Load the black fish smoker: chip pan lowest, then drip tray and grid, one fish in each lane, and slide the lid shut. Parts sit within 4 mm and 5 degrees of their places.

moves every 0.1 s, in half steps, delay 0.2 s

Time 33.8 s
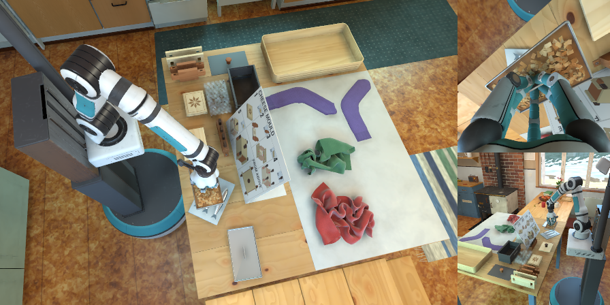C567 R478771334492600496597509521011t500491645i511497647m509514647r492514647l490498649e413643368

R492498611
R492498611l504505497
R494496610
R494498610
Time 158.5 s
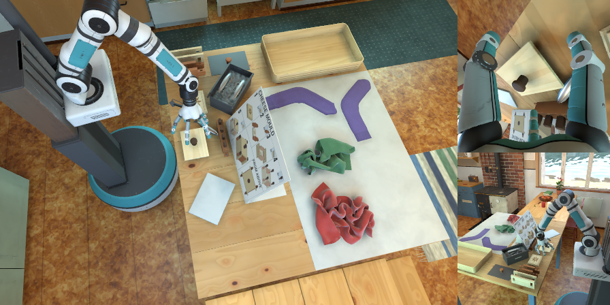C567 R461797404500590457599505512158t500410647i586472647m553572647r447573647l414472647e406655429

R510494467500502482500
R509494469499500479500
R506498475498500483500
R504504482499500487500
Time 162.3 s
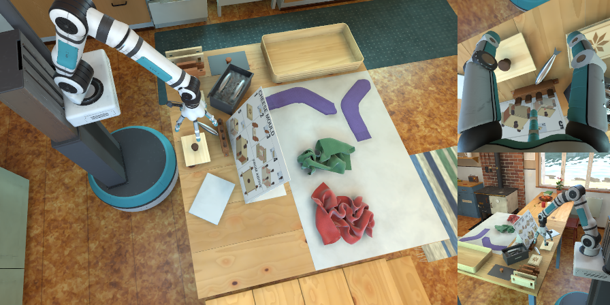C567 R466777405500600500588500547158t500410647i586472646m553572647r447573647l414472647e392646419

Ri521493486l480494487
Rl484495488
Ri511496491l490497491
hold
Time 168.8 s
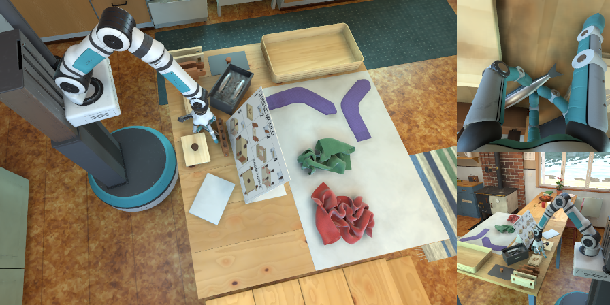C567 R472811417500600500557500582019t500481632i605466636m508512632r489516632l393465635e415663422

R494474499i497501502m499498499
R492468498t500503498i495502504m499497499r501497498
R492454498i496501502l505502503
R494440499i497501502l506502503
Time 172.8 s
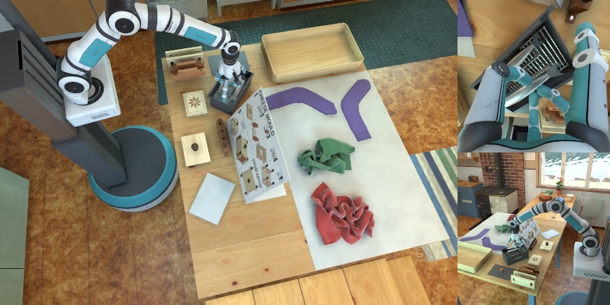C567 R503778458499600497415500552017t500481633i596469642m508510632r490514632l407470643e417666440

R498534500500498500500i503499498m500499500l494498497
R498526500500498500500i505499497r500498499l493498496
R498520500i505499497r500499500l494498496
R496516499i505499497l493498494
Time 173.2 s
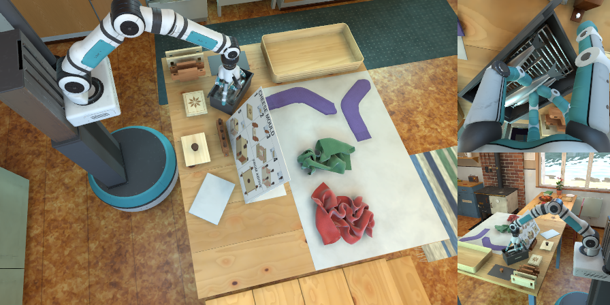C567 R503786458498600497414500551017t500481633i598468640m508511632r489515632l401468641e419669441

R499514498t500501499i503499498m500499500l496499497
R499508498t500501500i499500500m500499500l498499498
Rt500499500i497501502m501500500r500500499l501500500
Ri497501502m501501500r499501500
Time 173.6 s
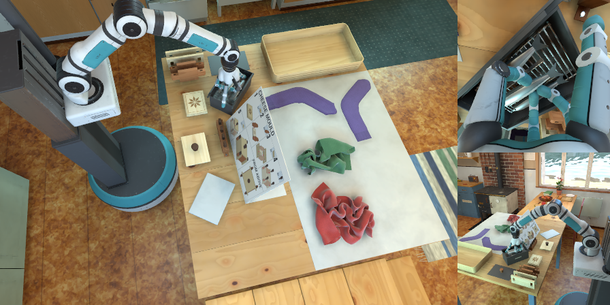C567 R503790458498600497414500551017t500481633i604467637m508511633r489515632l398467639e421671442

Rt500499500
Rt500498500m501502500r499502500
Rt500497500m502502500r499502500
Rt500498500i501499499m502503500r499501500l494498496
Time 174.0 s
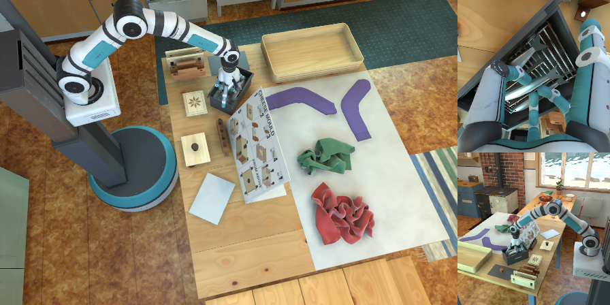C567 R503790458498600497414500551020t500480633i600468639m509512633r489516632l404468642e421671442

Rt500500499i507498495m503504500l493498495
Ri510497493m502504500l488496491
Ri510497492l491497493
hold
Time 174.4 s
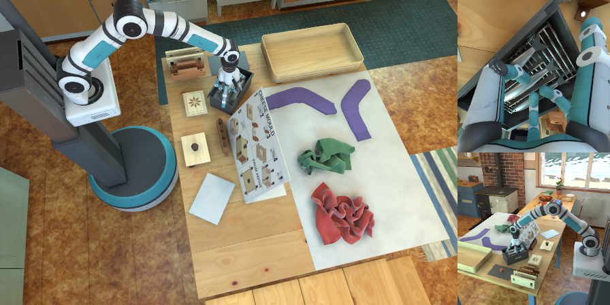C567 R503790458498600497414500551025t500478633i604467637m511515632r488517632l400467640e421671442

Ri503499497l496499496
Rl496499496
hold
R499494498l492498493
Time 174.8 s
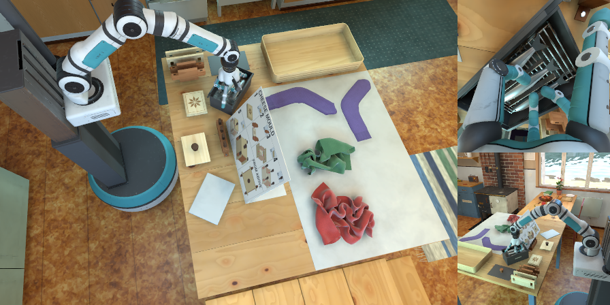C567 R503790458498600497414500551026t500479632i609465633m512517633r488517632l393465634e421671442

R499476498i504498496
R498458500
R498448510l498499498
R497446522
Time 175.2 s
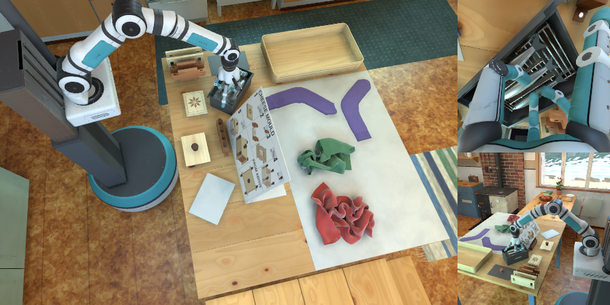C567 R503787458498600497414500551026t500479632i610464632m512517633r488517632l388464630e420670441

R495452546502500499500
R493460564505500497500i501500499
R491468564
R492474550502500499500
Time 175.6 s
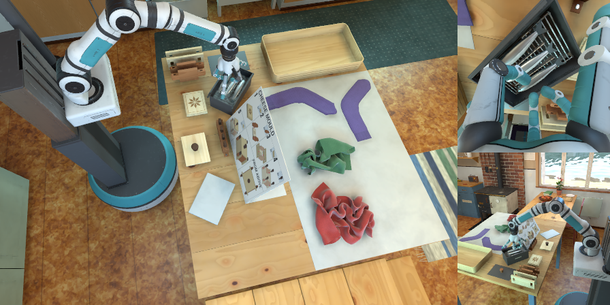C567 R502777466499600498414500551026t500479632i612463630m512517633r488517632l387463629e416666443

R496484526
R499494506
hold
hold
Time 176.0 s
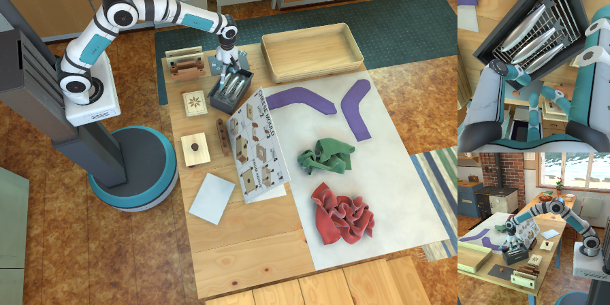C567 R501773475500600499414500551026t500479632i611464631m512517633r488517632l387463629e414665446

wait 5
Rt500498503i501500499m502502503r498502503l502501502
Rt500483512i495502504m510514512r490514512l508503507
Rt500461517i485505510m525534517r475535517l517506512
Rt500446512i479507513m532544512r468545512l523507514
Rt500449503i482506509m529540503r471540503l520506511
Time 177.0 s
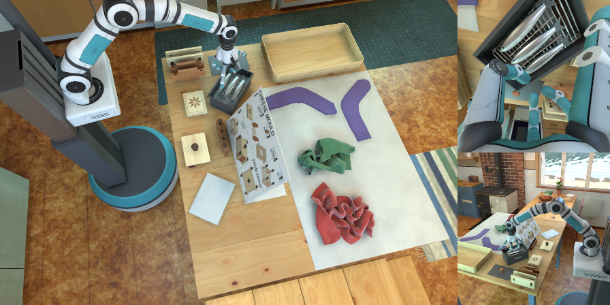C567 R501773475500600500414500551034t500475637i609465633m515520637r485520636l389464631e414665446

Rt500467497i490503504m520528497r480527497
Rl506502503
hold
hold
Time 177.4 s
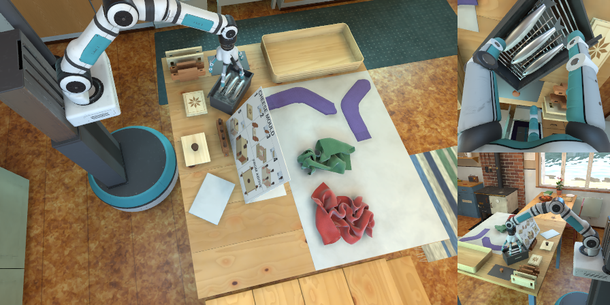C567 R501773475500600500414500551150t500415648i585472648m548566649r452566648l412471645e414665446

R498498491503506505500
R499500487504514507500
R498502481505522512500
R497502479507526514500
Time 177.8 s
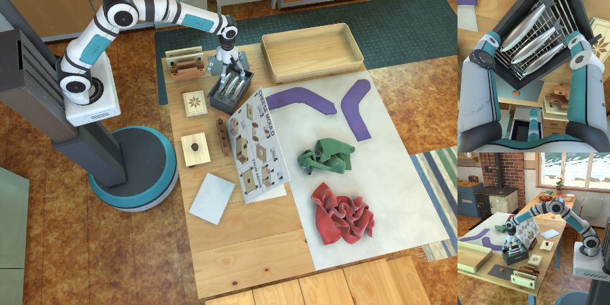C567 R501773474499600500415499552158t500410646i585472647m553573647r447572647l414472646e414665446

R495504476506530516500
R496504474508532518500
R498504475508530518500
R498504475508530516500
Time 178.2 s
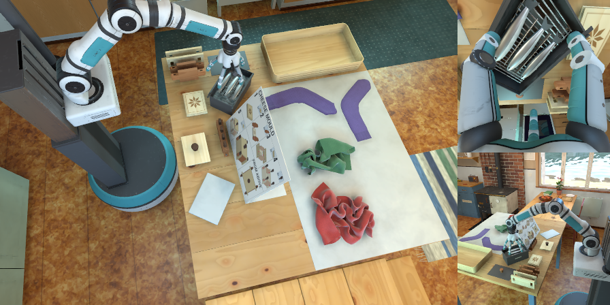C567 R501774470490599506427489567158t500410646i585472647m553573647r447572647l414472646e418668443

R497504477506530516500
R495506478506528516500
R496516483505520512500
R497526487504514507500
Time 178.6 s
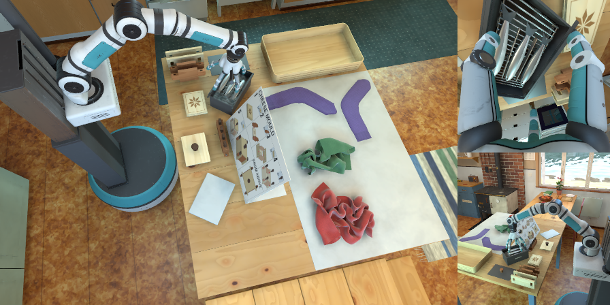C567 R500775466480597515446476581158t500410646i585472647m553573647r447572647l414472646e422672439

R498532493
R499528498
R498522500
R498514500
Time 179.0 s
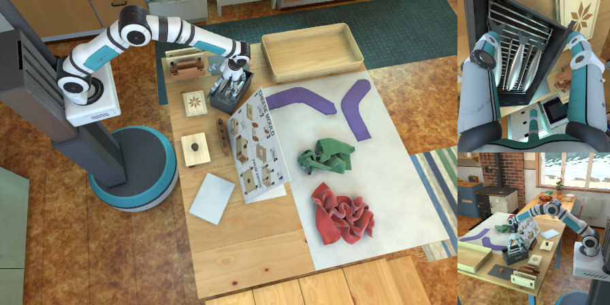C567 R500780463475595520457471585158t500410646i585472647m553573647r447572647l414472646e424675437

R498506501500502500500
R497500505
R498498508500502500500
R498498508
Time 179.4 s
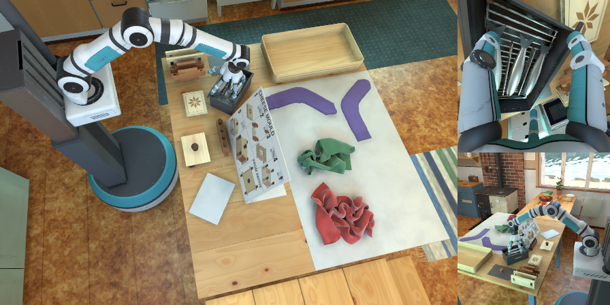C567 R500784464475595520457471586158t500410646i585472647m553573647r447572647l414472646e426677437

R499498506500502500500
R499498506
R499494504
R498488500
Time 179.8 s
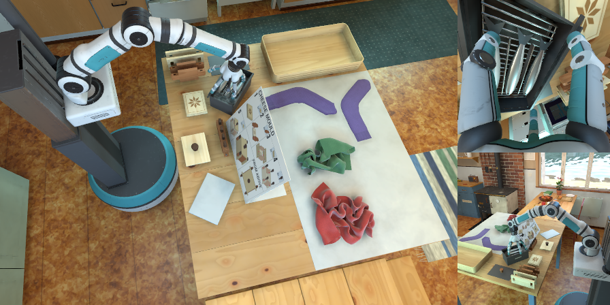C567 R500784465476595520459471586158t500410646i585472647m553573647r447572647l414472646e425677438

R499478498
R499470498
R498466500
R494466501
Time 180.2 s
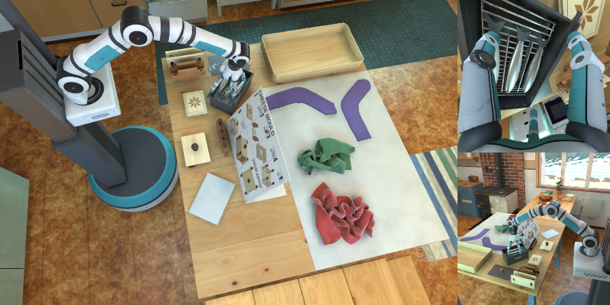C567 R500782466476595520459471586158t500410646i585472647m553573647r447572647l414472646e425676438

R477476509
R457490518
R435498530
R426500534
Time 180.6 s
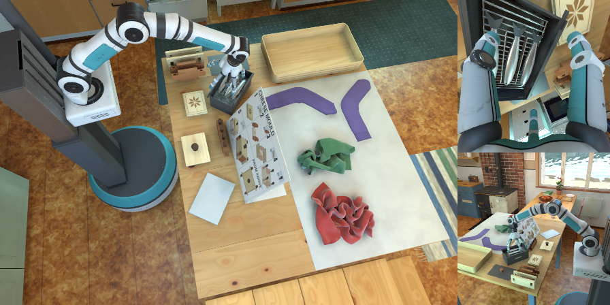C567 R498775467476595520459471586158t500410646i585472647m553573647r447572647l414472646e422672438

R440512529
R461524517
R482532508
R494530501
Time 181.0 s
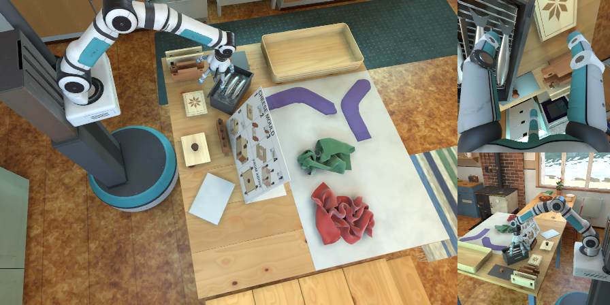C567 R484776473476595520459471586158t500410646i585472647m553573647r447572647l414472646e415664441

R499522498
R499512496
R501504496
R501502494
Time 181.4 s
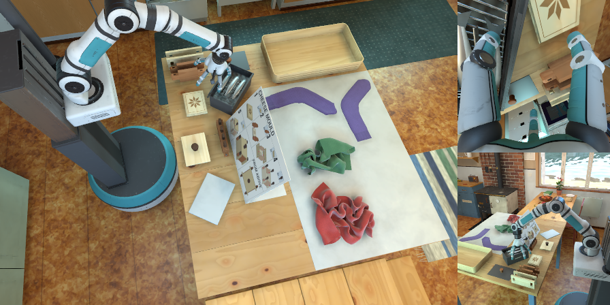C567 R482783475475595520459471586158t500410646i585472647m553573647r447572647l414472646e416666442

R503500495
R503498495
R501492496
R500486498
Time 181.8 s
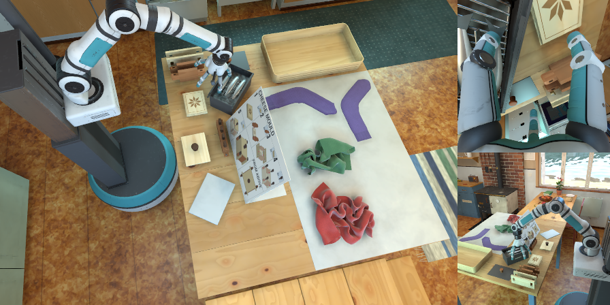C567 R483784474476595520459471586158t500410646i585472647m553573647r447572647l414472646e416666442

R498478500
R500472500
R508464500499500498500
R523462499494500492500
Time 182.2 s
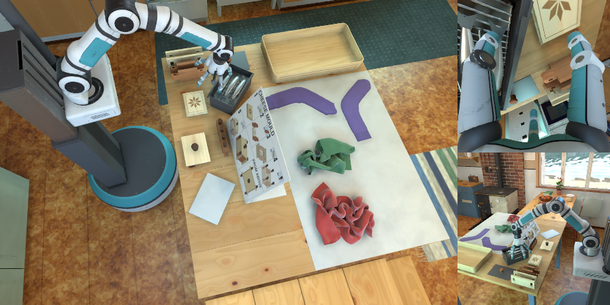C567 R483782474476595520459471586158t500410646i585472647m553573647r447572647l414472646e416665441

R547472501489500485500
R569484504482500479500
R581490507481500477500
R579490507481500477500
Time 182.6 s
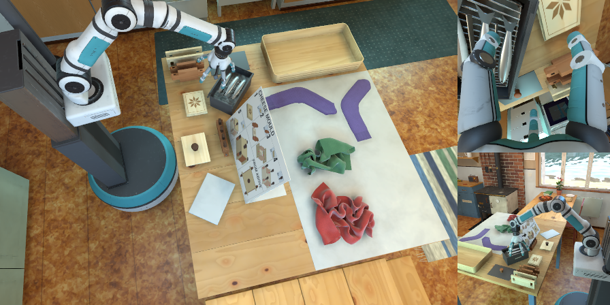C567 R489775474481597516457477587158t500410646i585472647m553573647r447572647l414472646e414664442

R563490503484500480500
R545492503489500485500
R523496499494500492500
R509498498
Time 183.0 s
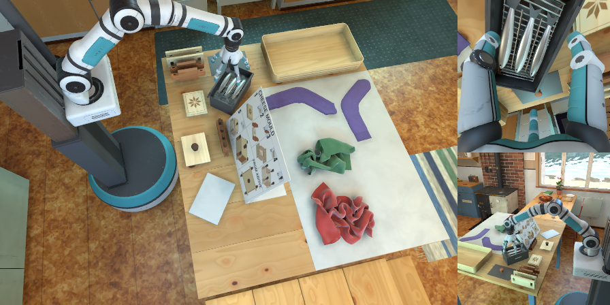C567 R506773475496600503455496589158t500410646i585472647m553573647r447572647l414472646e418669446

hold
hold
hold
R492500490505502505500
R485502478510504511500
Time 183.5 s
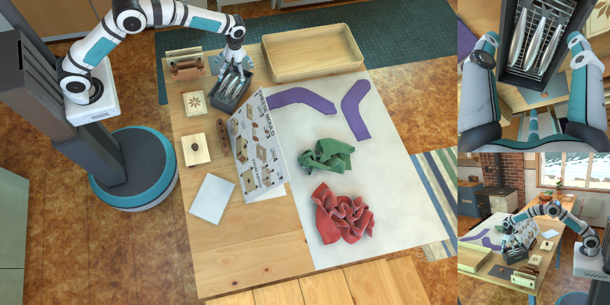C567 R509773475499600500455500589158t500410646i585472647m553573647r447572647l414472646e419671447

R479506466517504516500
R476506463520504521500
R474508461521504524500
R475510465520502521500
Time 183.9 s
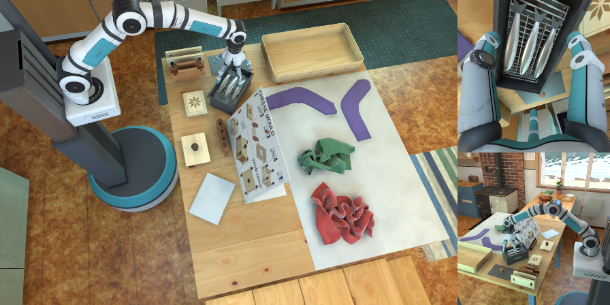C567 R506774472493599507457491590158t500410646i585472647m553573647r447572647l414472646e420671444

R481522475515502516500
R489536485508502510500
R496536493
R499526498
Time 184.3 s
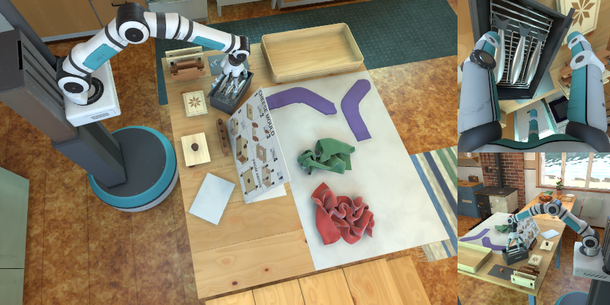C567 R501777466478596520462473588158t500410646i585472647m553573647r447572647l414472646e423674438

R498516500
R498510500
R498504500500498500500
R496500499
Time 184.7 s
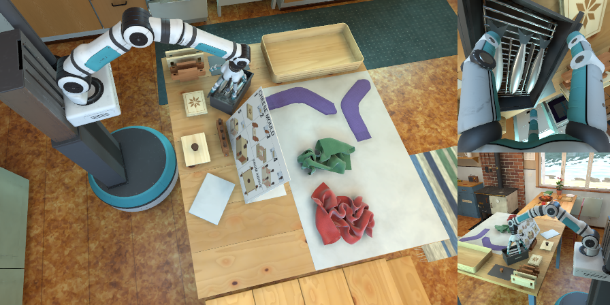C567 R501783465477595521463471588158t500410646i585472647m553573647r447572647l414472646e426677438

R494500499500496500500
hold
R496498499500496500500
R496498499
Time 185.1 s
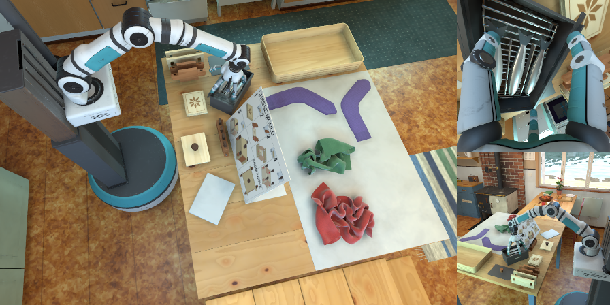C567 R501784465476595521462471588158t500410646i585472647m553573647r447572647l414472646e426677438

R494498499500496500500l501500501
hold
R496498499502496500500
R496498499
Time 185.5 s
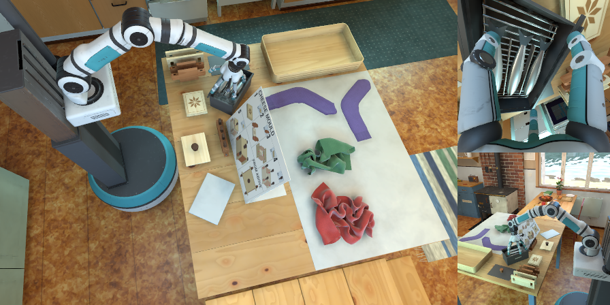C567 R500784465476595520459471587158t500410646i585472647m553573647r447572647l414472646e426677438

R496494499500498500500
R496488499
R499480498
R499472498
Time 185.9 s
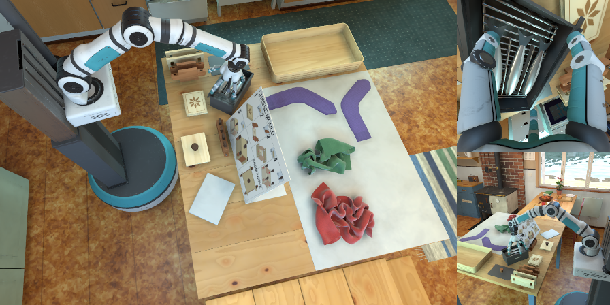C567 R500784465476595520457471586158t500410646i585472647m553573647r447572647l414472647e425677438

R503464503499500498500
R508462510494500492500
R516470520487500485500
R524480528482500479500
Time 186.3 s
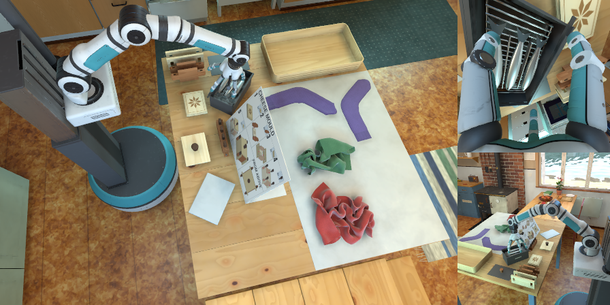C567 R500778465476595520457472586158t500410646i585472647m553573647r447572647l415472647e424674438

R527488533481500477500
R527488533483500477500
R520490527486500482500
R514492518489500485500
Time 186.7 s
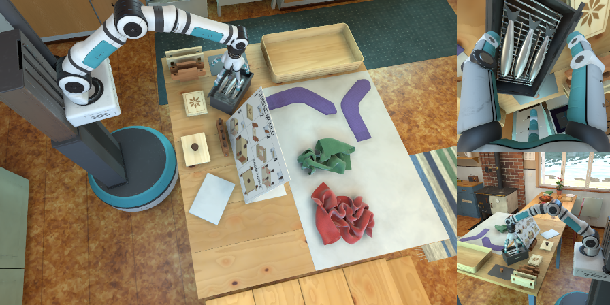C567 R505774471489599508454488588158t500410646i585472647m553573647r447572647l415472647e421672443

R508496508
hold
hold
hold
